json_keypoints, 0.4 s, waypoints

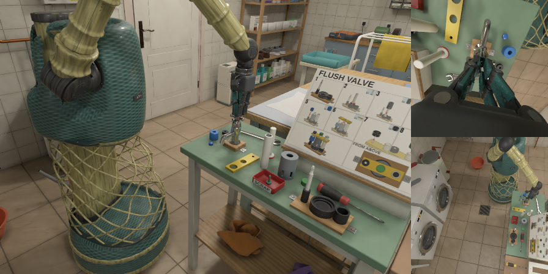R 622 81 160, 0 0 -100, -90 43 0, 11. Camera 880 -894 587, -33 81 -48, 92 40 3
{"arm": {"points": [621.9, 81.0, 280.0, 635.9, 74.5, 160.0, 608.1, 87.6, 160.0]}}

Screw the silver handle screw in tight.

{"arm": {"points": [621.4, 82.1, 279.3, 641.1, 73.5, 159.4, 602.0, 90.7, 159.3]}}
